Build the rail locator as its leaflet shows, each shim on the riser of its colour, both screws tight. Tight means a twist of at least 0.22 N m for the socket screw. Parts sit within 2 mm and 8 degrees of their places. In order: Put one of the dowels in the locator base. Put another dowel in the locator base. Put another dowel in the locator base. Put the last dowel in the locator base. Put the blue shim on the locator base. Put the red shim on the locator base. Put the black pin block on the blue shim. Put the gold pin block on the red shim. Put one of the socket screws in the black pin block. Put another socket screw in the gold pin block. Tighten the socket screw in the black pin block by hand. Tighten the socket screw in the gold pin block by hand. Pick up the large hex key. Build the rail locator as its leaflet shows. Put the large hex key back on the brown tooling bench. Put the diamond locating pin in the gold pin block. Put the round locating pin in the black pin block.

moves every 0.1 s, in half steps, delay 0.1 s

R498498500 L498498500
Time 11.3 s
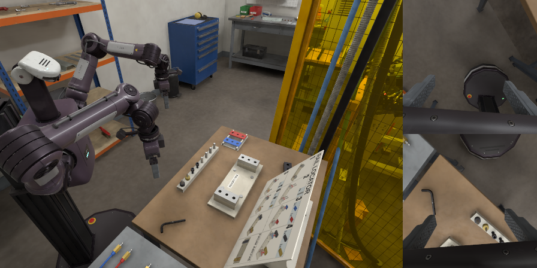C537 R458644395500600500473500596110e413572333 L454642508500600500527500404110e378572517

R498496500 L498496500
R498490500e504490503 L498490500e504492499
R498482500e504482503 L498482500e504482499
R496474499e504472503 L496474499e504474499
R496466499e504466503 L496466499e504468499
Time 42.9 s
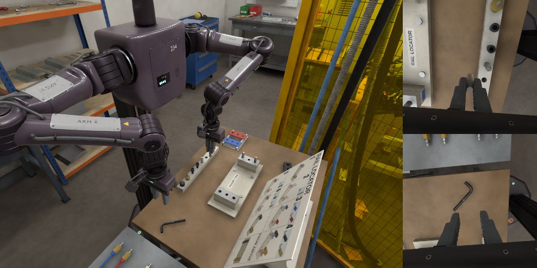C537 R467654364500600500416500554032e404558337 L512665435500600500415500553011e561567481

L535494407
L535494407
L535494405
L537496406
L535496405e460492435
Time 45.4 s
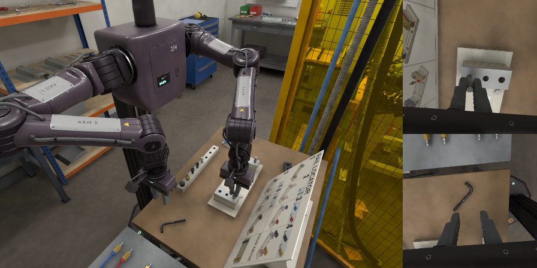C537 R467654364500600500416500554032e404558337 L531670382500600500416500554011e541570449

L499508504
L499508504
L499508504
L499506504
hold
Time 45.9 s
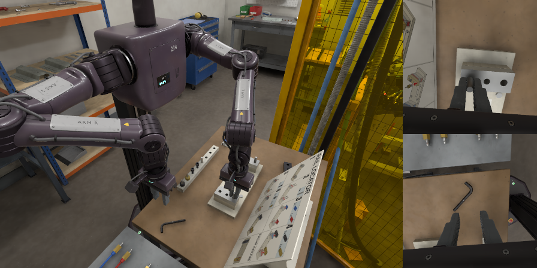C537 R467654364500600501416500554032e404557337 L531673382500600500416500554011e540572449

hold
hold
L500498502
hold
hold
hold
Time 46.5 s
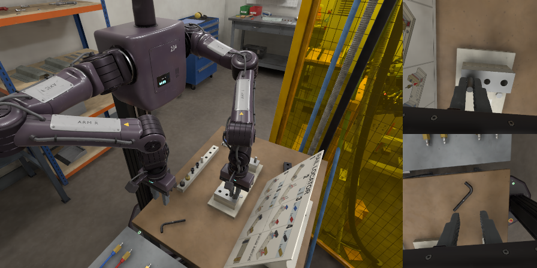C537 R467654364500600501416500554032e404558337 L531673382500600500416500554011e540572449

L499498504498500500518
hold
L500498502500500500500
hold
hold
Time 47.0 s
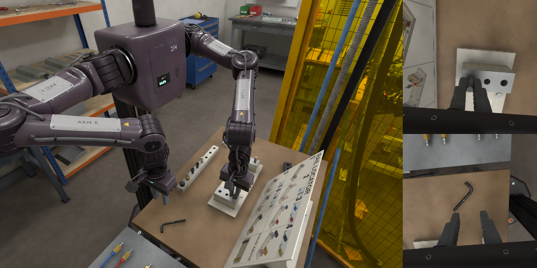C537 R467654364500600500416500554032e404558337 L531673382500600500416500554011e540572449

L499500504
hold
hold
hold
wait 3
L499492504
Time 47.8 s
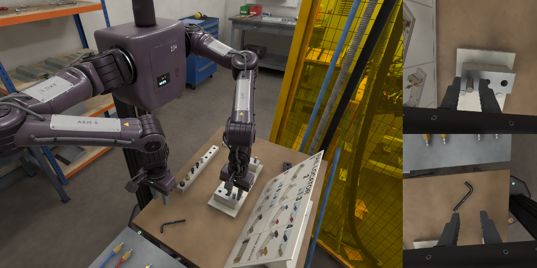C537 R467654364500600501416500554032e404558337 L531673382500600500416500554029e540572449

L499474504
L496456509
L487450524
L476460546
L463484572
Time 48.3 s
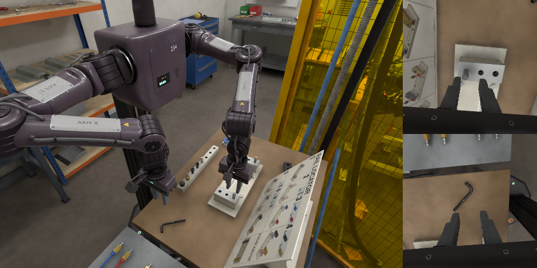C537 R467654364500600501416500554032e404558337 L529664385500600500416500554029e543567451

L453506593
L449514600e534506552
L449514600e528504544
L450514598
L449516600
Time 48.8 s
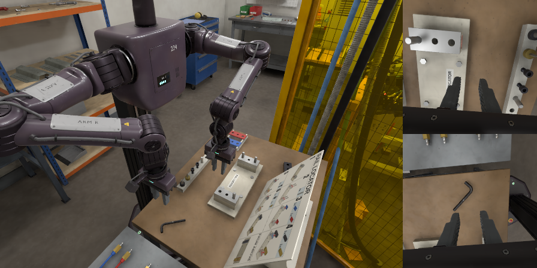C537 R467654364500600500416500554032e404558338 L515667413500600499416501554029e555568468

L449516600
L450516596
L453514591
L462514578e504512519
L475522552
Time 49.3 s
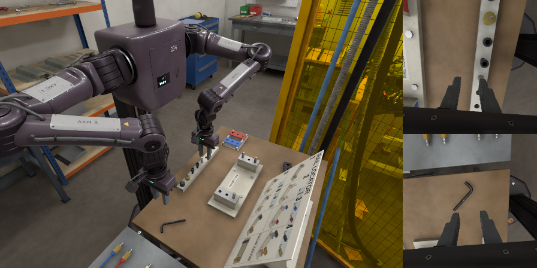C537 R467654364500600500416500554032e404558337 L504671436500600499416500554029e558573476

L487522524
L496514509
hold
hold
hold
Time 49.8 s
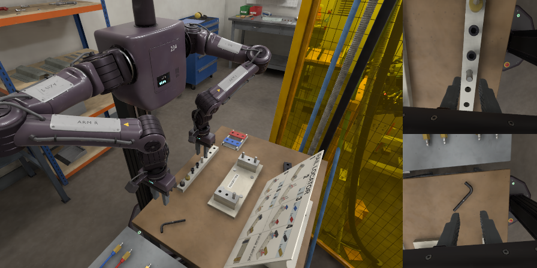C537 R467654364500600501416500554032e404558337 L501674441500600500416500554029e558575477

L500514502
L498532500
L498536500
L500530502
L502516502
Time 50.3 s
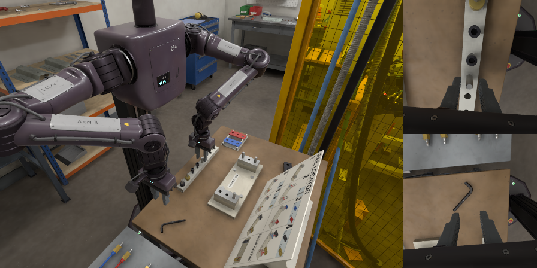C537 R467654364500600501416500554032e404558337 L501681440500600500416500554029e557579477

L500504502
hold
L499500504
L499500504500500500472
hold
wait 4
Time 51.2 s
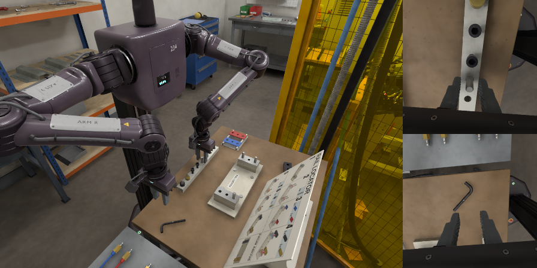C537 R467654364500600501416500554032e404558337 L501682440500600500416500554029e557580477

hold
hold
hold
hold
L500496502
L500480502
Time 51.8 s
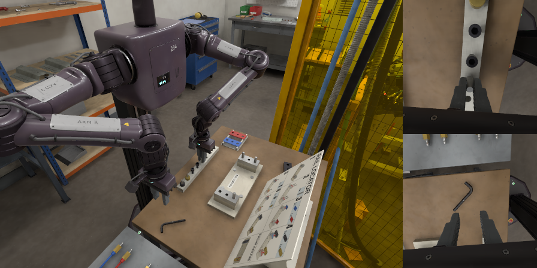C537 R467654364500600501416500554032e404558337 L501682440500600500416500554011e557580477

L500462500
L501446496
L505440487
L515446458e496460477
L522458431e490450459
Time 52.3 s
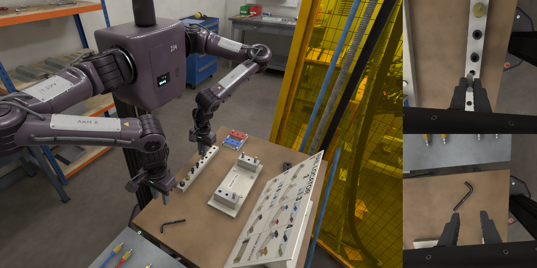C537 R467654365500600500416500554032e404558337 L503669435500600500416500554011e558572475

L529474418e485452454
L530486412e480470455
L530490412
L532490413
L532492413
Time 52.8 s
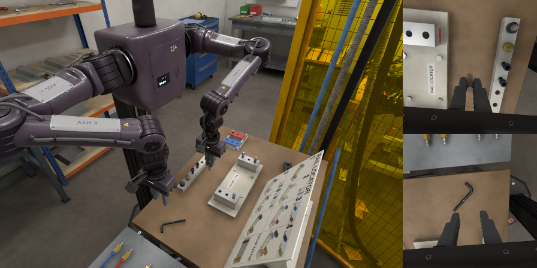C537 R467654364500600501416500554032e404558337 L510665413500600501416499554011e554565465

L529492414
L526494420
L524496433
L514508460
L507518485
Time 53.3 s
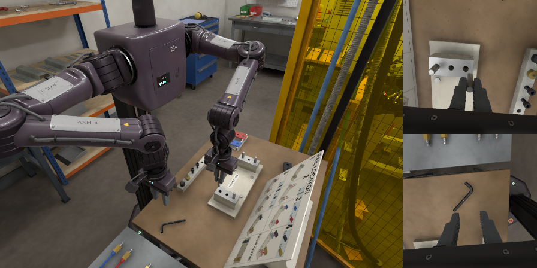C537 R467654364500600501416500554032e404558337 L518664391500600500416500554011e546565454

L502514498
hold
L499500504
hold
hold
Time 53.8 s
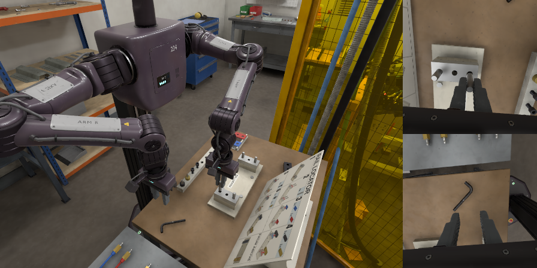C537 R467654364500600500416500554032e404558337 L518666390500600500416500554011e544566452

hold
L499500504
L501504504
L501506504
L499508504e495500495
L499510504
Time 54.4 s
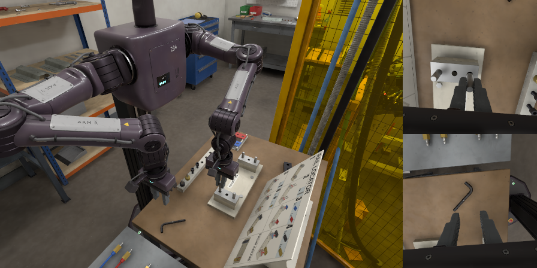C537 R467654364500600500416500554032e404558337 L519667390500600500416500554011e544567452

L500508502
L499510504
L499510504
L499510504
L500508502
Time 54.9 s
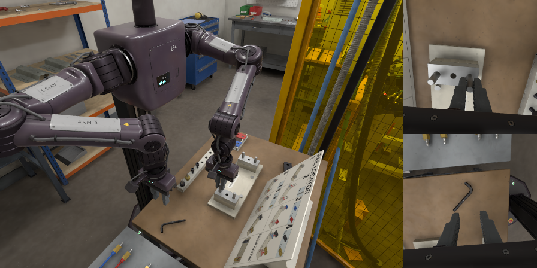C537 R466654364500600501416500554032e404557337 L519671390500600500416500554011e544568452

L500508502
L499508504
L499506504
hold
L499500504
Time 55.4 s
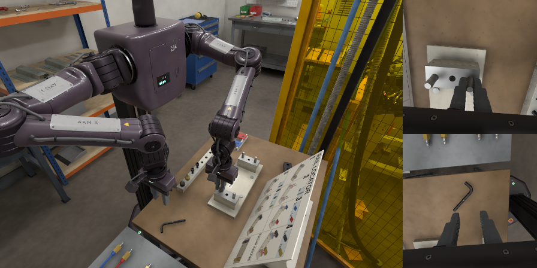C537 R467654364500600500416500554032e404557337 L519673390500600500416500554011e543570452

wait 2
L499500504500500500540
L499500504500500500540
L499500504500500500540
L499500504500500500540
L499500504500500500540
L500498502500500500532
hold
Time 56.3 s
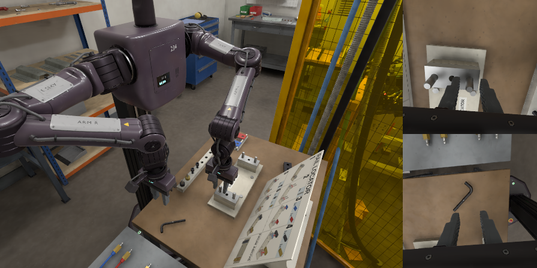C537 R467654364500600501416500554032e404557337 L519673390500600500416500554039e543570452

hold
hold
hold
hold
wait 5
L499488504
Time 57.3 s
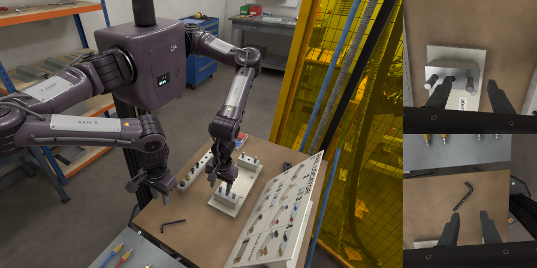C537 R467654364500600501416500554032e404557337 L519673390500600500416500554057e543570451

L499468504
L502454511500496500500
L505450524500488500500
L511466549500476500500
L521492580500462500500e543498558
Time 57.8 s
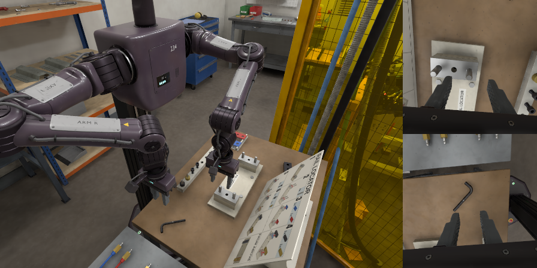C537 R466654364500600501416500554032e404557337 L519664393500600500412500548057e548565457

L523510597500454500500e547508573
L525514601500452500500e543516580
L525516601500450500500e538518585
L525516601500450500500e531514588
L523516600500452500500e527508591
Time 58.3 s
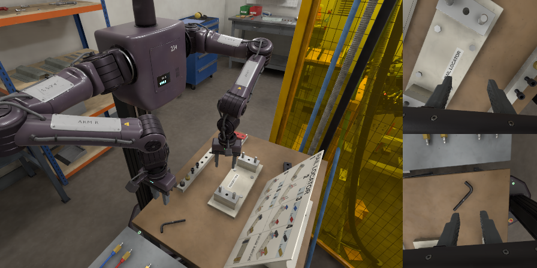C537 R467654365500600501416500554032e404557337 L526666417500600500400500510057e559567476

L525516599500452500500
L525516599502450500500
L525518599500452500500
L525520599500452500500
L525520601500452500500e490498602
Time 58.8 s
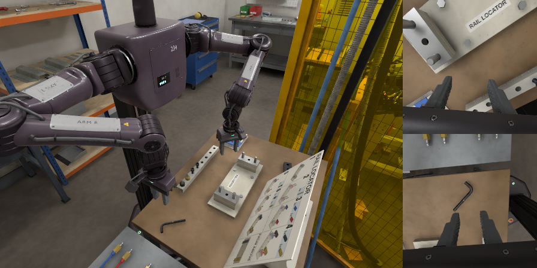C537 R467654364500600501416500554032e404558338 L534672446501600500409500459057e563571509

L523520600500452500500e481496602
L525520597500452500500
L524520595500454500500
L521518586500458500500
L515520566500468500500
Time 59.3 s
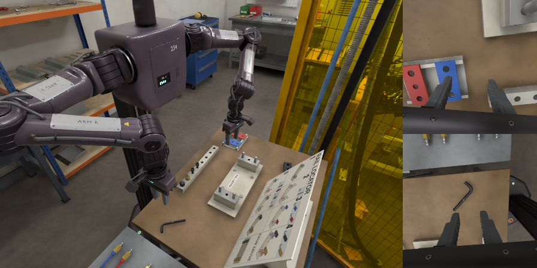C537 R467654365500600501416500554032e404558338 L540677470500600500433500426057e557570533

L507524536500482500500
L503520515500492500500
hold
hold
hold
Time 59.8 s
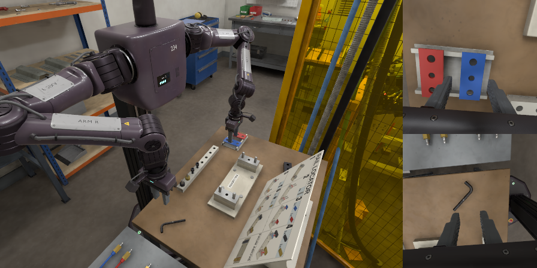C537 R467654365500600500416500554032e404558337 L543682480500600500447500415057e552571542

hold
L498500502
L498502500
L498510498
L496520497
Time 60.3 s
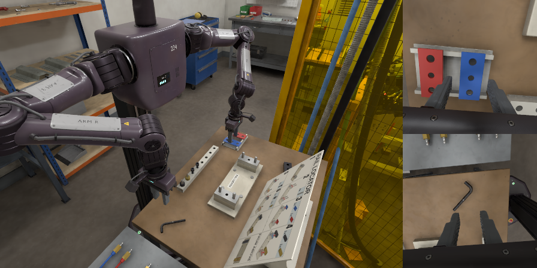C537 R467654365500600500416500554032e404558337 L543682480500600500447500415057e553571541

L496524499
L498520502
L500510502
hold
hold
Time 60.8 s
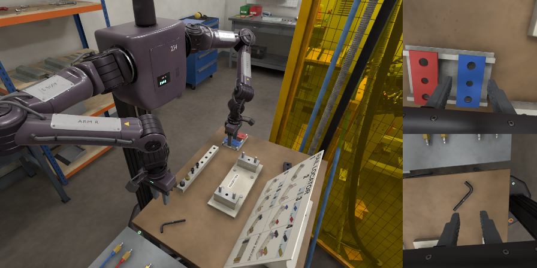C537 R467654365500600500416500554032e404558337 L543687479500600500447500416057e553573539

hold
hold
L498498500
L496500497
hold
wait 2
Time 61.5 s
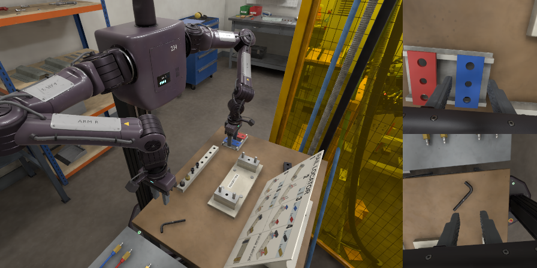C537 R467654365500600500416500554032e404558337 L542687479500600500446500416057e554573539

L500498502500500500460
L500498502500500500460
L498498502500500500460
hold
L498500502500500500460
L500500502500500500460
Le505494495
hold
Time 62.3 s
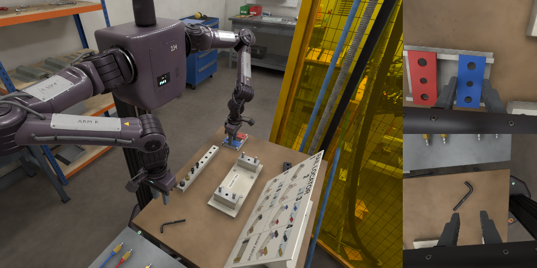C537 R467654365500600500416500554032e404558337 L542687479500600500446500416039e554573539

L498490500
L498470498
L506454481
L511446453
L518444432
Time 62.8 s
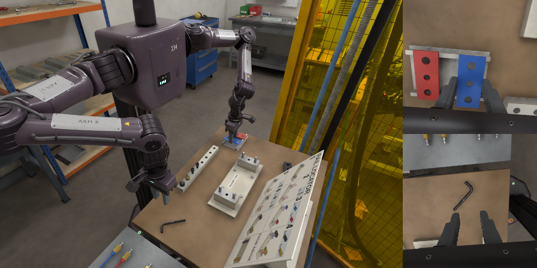C537 R467654365500600500416500554032e404558337 L543681477500600500447500415039e554571539

L520446422
L522448419e529484426
L522452419e526482424
L520460418e521484425
L521472415
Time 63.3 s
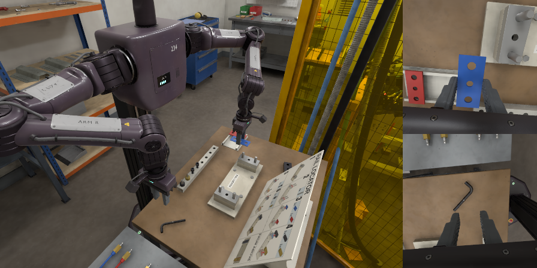C537 R467654364500600500416500554032e404558337 L549667456500600500447500416039e561567522

L523484415
L522494423
L516504442
L506518471
L502518492
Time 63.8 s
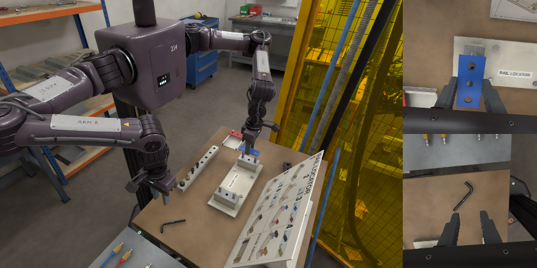C537 R467654364500600501416500554032e404558338 L555664434500600501446501416039e564567502

L502508502
hold
hold
hold
hold
